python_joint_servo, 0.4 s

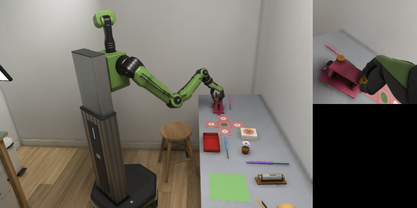R joints 31 30 87 -94 45, 581 -436 105, 0 0 -100, 58 -82 0, 19, tips 15 29 124, 25 63 126, 7 63 125, -10 40 64. Torso joints 681. Base. Camera -821 -1331 872, 61 66 -43, 71 -70 -6
arm.servo_j([0.541, 0.519, 1.526, -1.638, 0.784])
arm.gripper.move(0.019)
arm.move_thumb(0.015, 0.029, 0.124)
arm.move_index(0.025, 0.063, 0.126)
arm.move_middle(0.007, 0.063, 0.125)
arm.move_ring(-0.010, 0.040, 0.064)
torso.move(0.681)
base.move(0.000, 0.000, 0.000)

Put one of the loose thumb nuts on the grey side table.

arm.servo_j([0.547, 0.521, 1.540, -1.658, 0.780])
arm.gripper.move(0.004)
arm.move_thumb(0.016, 0.038, 0.122)
arm.move_index(0.023, 0.056, 0.124)
arm.move_middle(0.006, 0.060, 0.124)
arm.move_ring(-0.010, 0.040, 0.060)
